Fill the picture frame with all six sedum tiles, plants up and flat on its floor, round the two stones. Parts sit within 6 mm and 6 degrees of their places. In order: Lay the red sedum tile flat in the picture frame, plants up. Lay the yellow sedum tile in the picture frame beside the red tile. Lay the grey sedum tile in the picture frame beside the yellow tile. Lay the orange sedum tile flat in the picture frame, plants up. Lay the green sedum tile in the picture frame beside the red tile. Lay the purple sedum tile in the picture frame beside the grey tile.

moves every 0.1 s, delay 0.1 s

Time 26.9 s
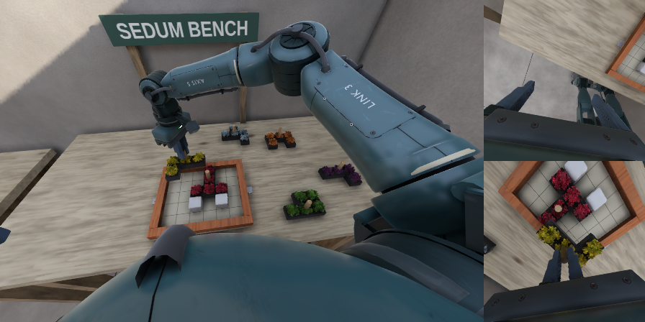C547 R453596345500600499466500406013e524524329 L394570267500600500593500536110e375534197 E480548

R498510501500501500500
R500506501
R501503500
hold
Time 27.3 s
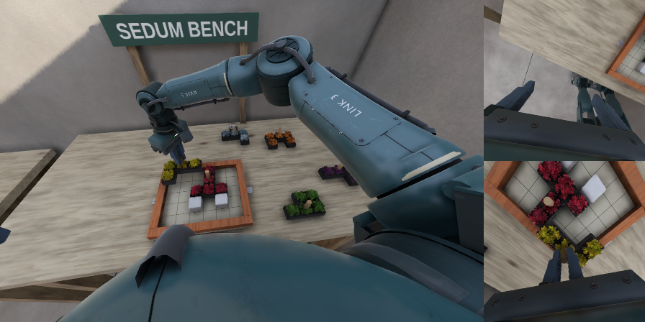C547 R451602345500600500463500407013e521527328 L394570267500600500593500536110e374534197 E480548

hold
R500499501
hold
hold
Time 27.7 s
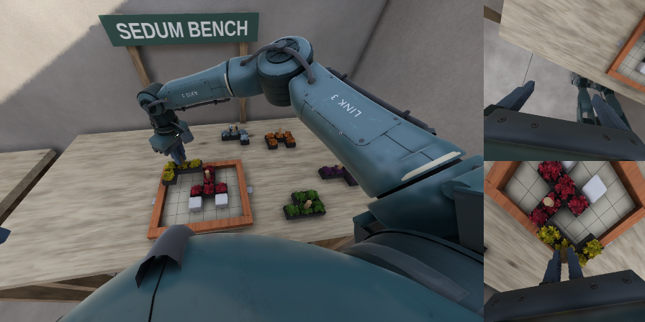C547 R451602345500600500463500407013e521527328 L394570267500600500593500536110e374534197 E480548

R499501500
R498504500500499500500
R498507500
R499509499
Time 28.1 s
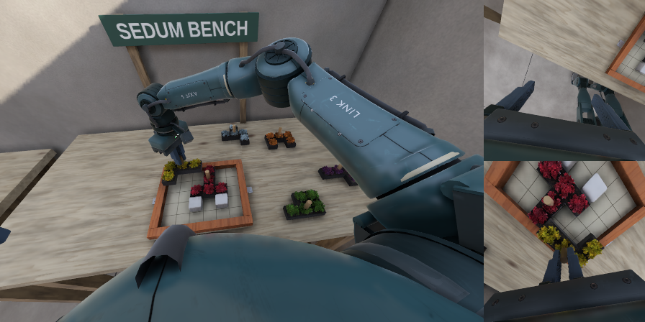C547 R450603345500600500463500407013e520528328 L394570267500600500593500536110e374534197 E480548

R500510499
R500511500
R500511500
R500512500
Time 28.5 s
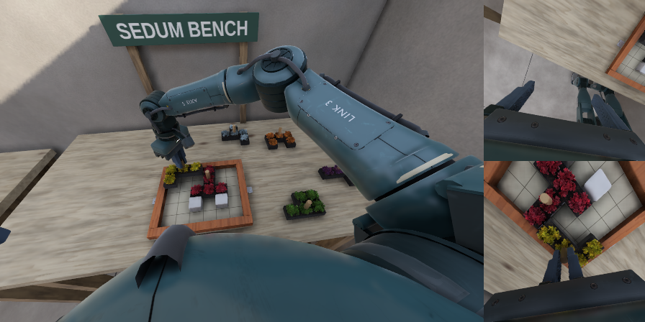C547 R450607345500600500464500407013e520531328 L394570267500600500593500536110e374534197 E480548

R500512500
R500511500
R500507499
hold
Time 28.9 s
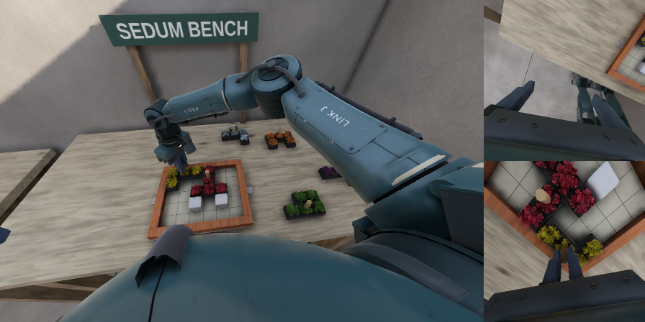C547 R450613345500600500464500407013e519534328 L394570267500600500593500536110e374534197 E480548

hold
hold
R500502500499500500512
hold
hold
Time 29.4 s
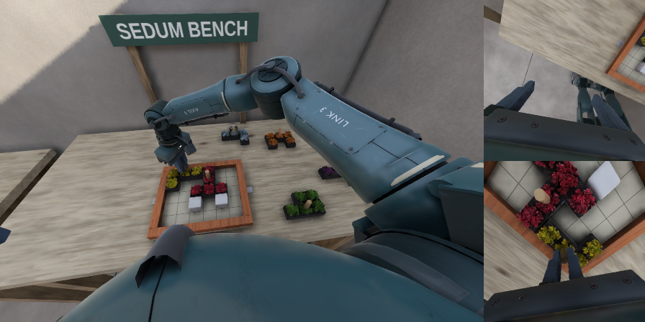C547 R450613345500600500464500407015e519534328 L394570267500600500593500536110e374534197 E480548

hold
R500494500
R500484500e501486499
R500477500e502482499
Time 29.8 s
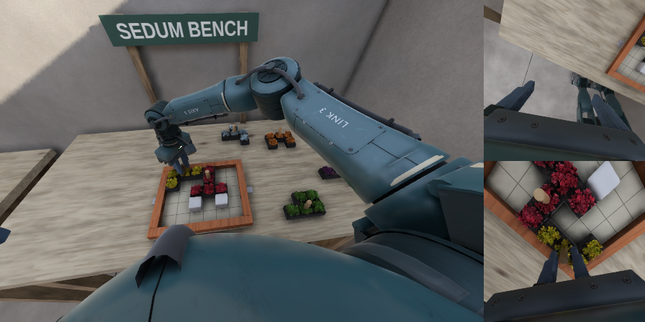C547 R450612345500600500464500407025e519534328 L394570267500600500593500536110e374534197 E480548

R500476500e503487500
R504482506501501501523e507491503
R509492514501502502500e512495505
R517498526502504504500e521496508
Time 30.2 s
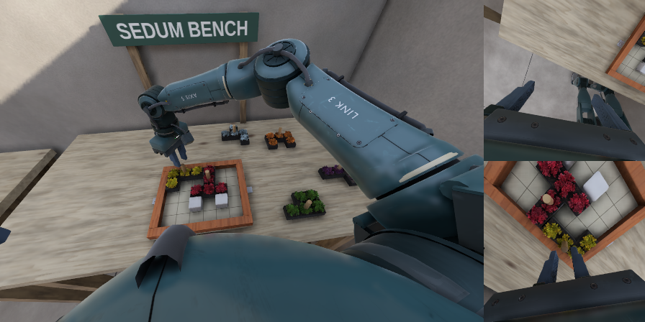C547 R451603346499600500463500407029e521528328 L394570267500600500593500536110e375534197 E480548

R525501537503506506500
R531500545503507507500
R533501547503508507500
R533500549504508507500
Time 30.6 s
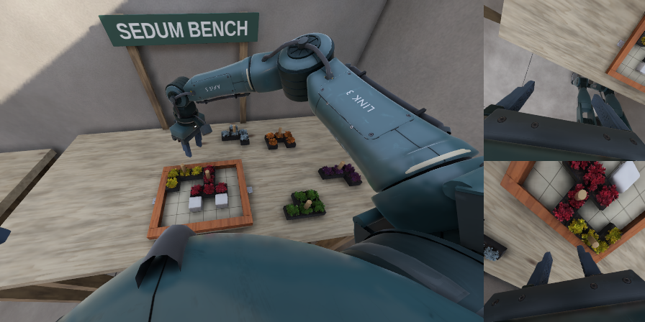C547 R461602361491600504456500410048e532527333 L394570267500600500593500536110e374534197 E480548

R533500549505508507500
R533500549505508507500
R534500549505508506500
R533500548505508506500
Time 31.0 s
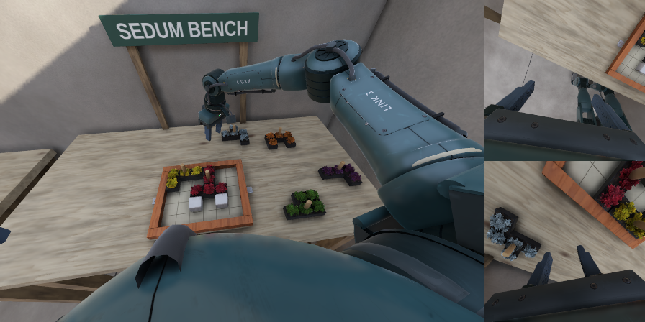C547 R475602383481597512445500417048e545530336 L394570267500600500593500536110e374534197 E480548

R532501546505508506500
R527503539505506505500
R519507527503504503500
R510511516502503502500
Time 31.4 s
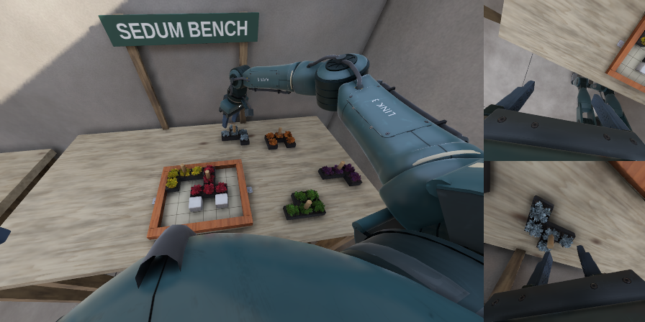C547 R488603403474594521436500423048e551535337 L394570267500600500593500536110e374534197 E480548

R503515506
R501515501
R500512500
R500508500
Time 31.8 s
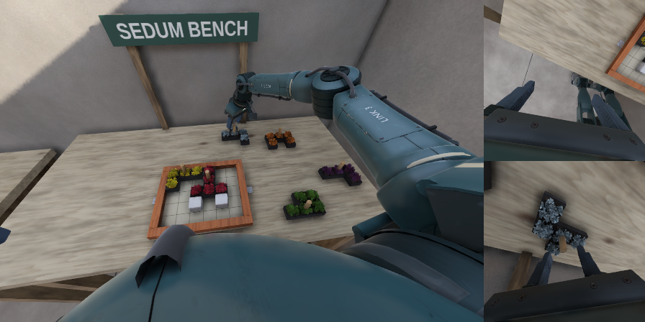C547 R491609408473593523434500425048e551540337 L394570267500600500593500536110e374534197 E480548

R500504500
R500502500
hold
hold
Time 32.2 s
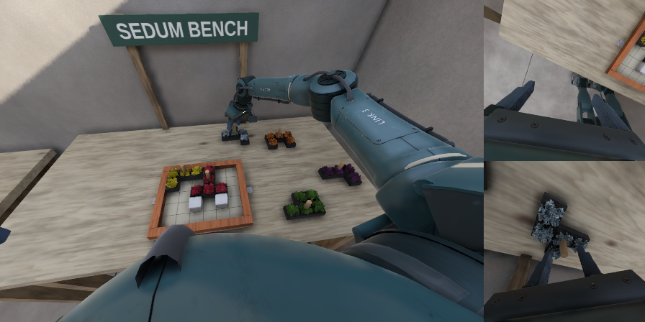C547 R491611408473593523434500425048e550542337 L394570267500600500593500536110e374534197 E480548

hold
R500502499500500500482
R500505499500500500460
R501506499500500500460
R500504499500500500460
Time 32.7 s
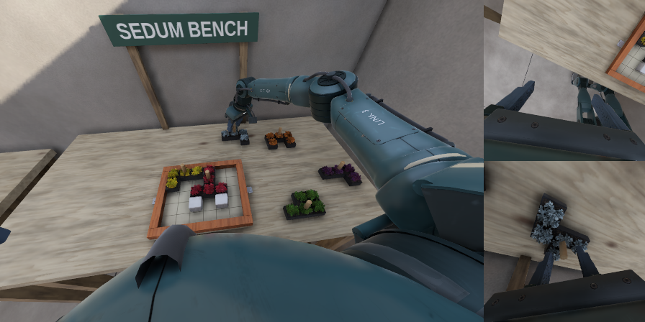C547 R491612407473593523434500425040e550542337 L394570267500600500593500536110e374534197 E480548

hold
R500501500
hold
hold
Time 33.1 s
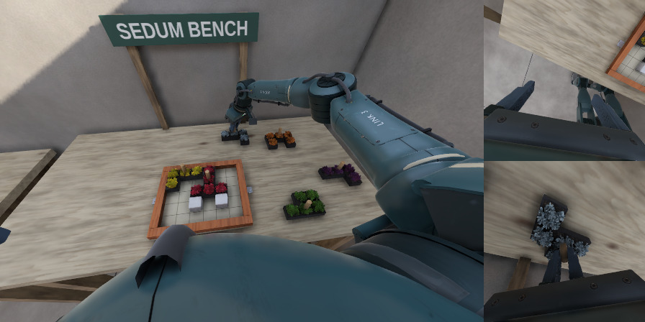C547 R491613407473593523434500425013e550543337 L394570267500600500593500536110e374534197 E480548

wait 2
R500492500
R500483499
R498469496500498500500
R494460489500494500500
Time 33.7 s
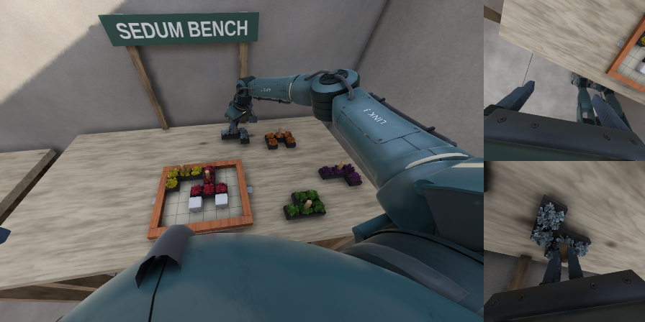C547 R491610407473594523434500425013e551541337 L394570267500600500593500536110e374534197 E480548

R486456475500486501500e516469498
R480459462500479501500
R476468452500474500500
R473479446500471500500
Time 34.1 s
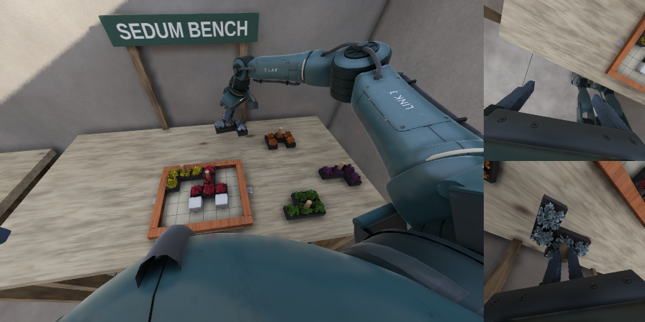C547 R486592396469593518450500413013e558529337 L394570267500600500593500536110e374534197 E480548

R472489445500470500500
R472496445499470500500
R472499444499470500500
R473500444500470500500
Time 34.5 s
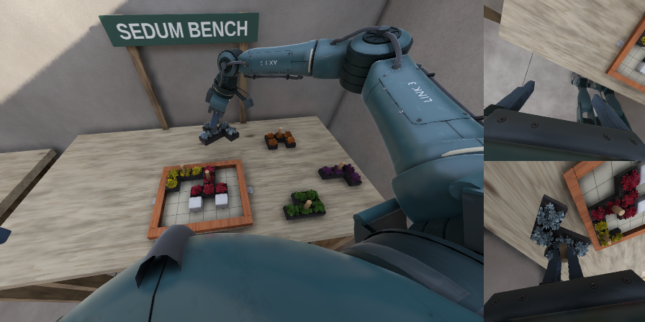C547 R475587372464593503493500400013e560525336 L394570267500600500593500536110e374534197 E480548

R473499445500470501500
R474499445499470501500e480499500
R474500445499470500500e476499499
R475500446500471500500
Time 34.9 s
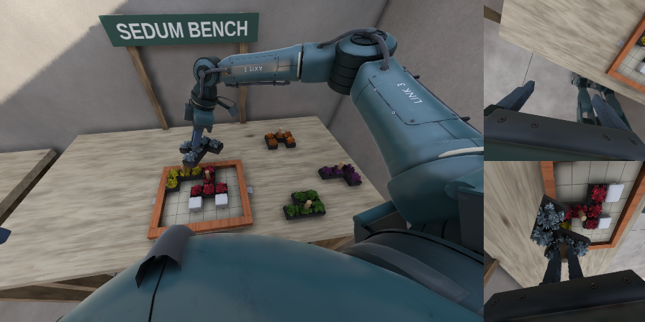C547 R463587347467593486538500408013e553525336 L394570267500600500593500536110e374534197 E480548

R478503452500474500500
R483507462500479500500
R490513477500487500500
R495517489500494501500
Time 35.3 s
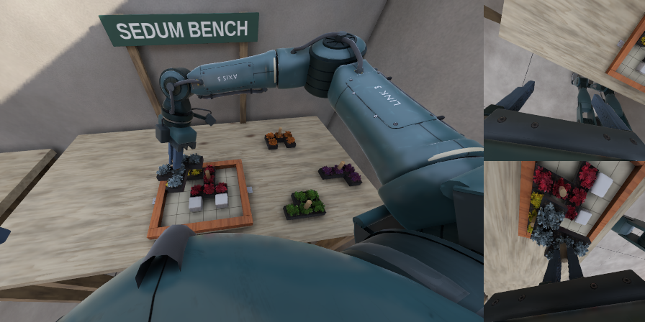C547 R454588326475594475571500430013e542527335 L394570267500600500593500536110e375534197 E480548

R498520496
R500520499
R500516500
R500511501
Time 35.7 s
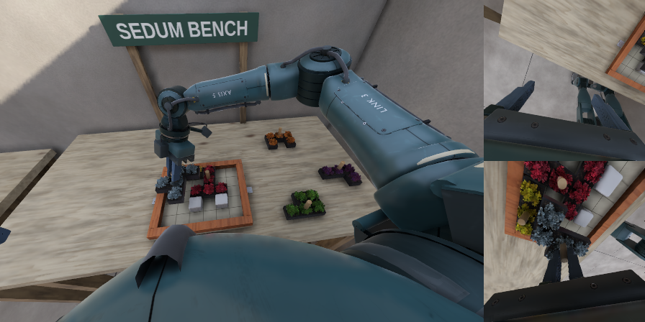C547 R453597323476593473575500434013e540532335 L394570267500600500593500536110e374534197 E480548

R500506500
R500502500
hold
hold
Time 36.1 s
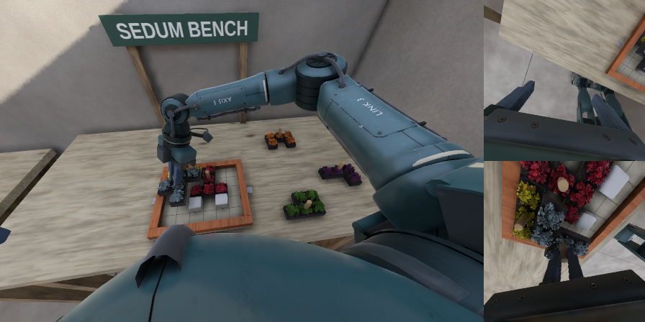C547 R453600323476593473575501434013e539534335 L394570267500600500593500536110e374534197 E480548

R501503500
R501507500
R501509500
R501509500
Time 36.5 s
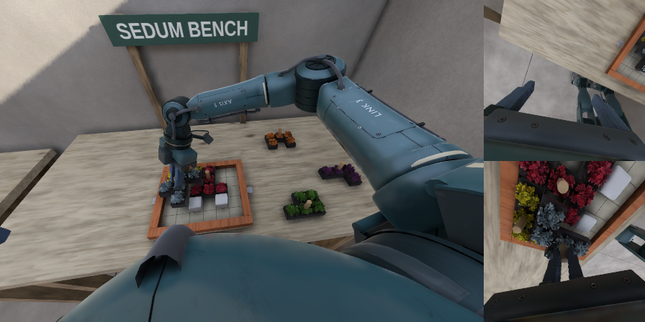C547 R453602323476593473575500434013e539535335 L394570267500600500593500536110e374534197 E480548

R500510500
R500510500
R500511499
R500513500
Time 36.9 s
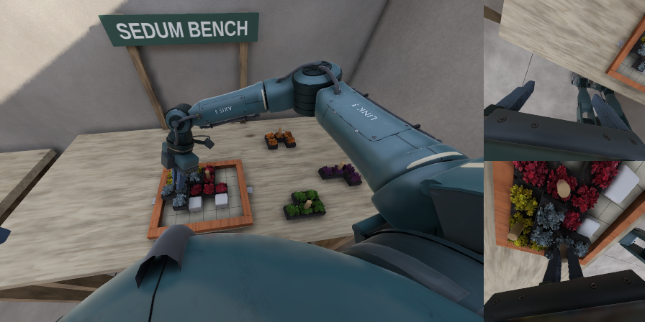C547 R453607323476593473575501434013e539537335 L394570267500600500593500536110e375534197 E480548

R500513500
R500510500
R500506500
hold
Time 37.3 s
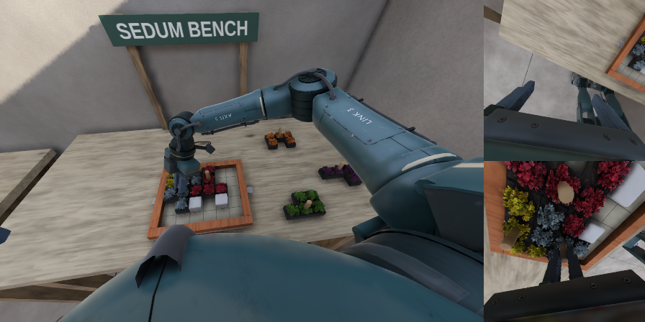C547 R453612323476593473575500434013e538540335 L394570267500600500593500536110e374534197 E480548

hold
hold
R501503500500499500512
hold
R500501500
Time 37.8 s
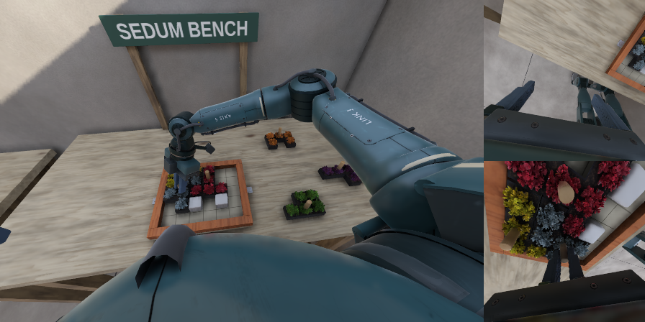C547 R453612323476593473575500434019e538541335 L394570267500600500593500536110e374534197 E480548

hold
R500492500
R501480501
R509472507501499499500
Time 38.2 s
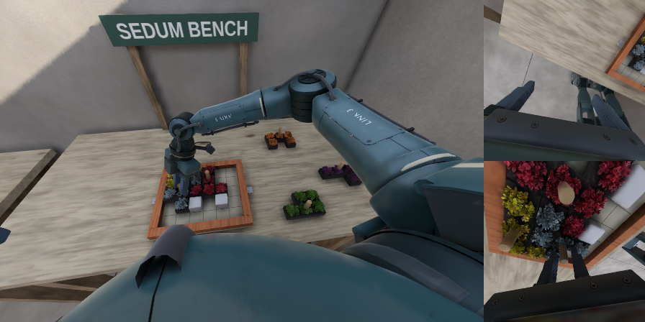C547 R453611323476593473575500434025e538540335 L394570267500600500593500536110e374534197 E480548

R520470516502497497500e514479502
R531477526504495496523e520480502
R542490535506493495500
R549499539506492495500
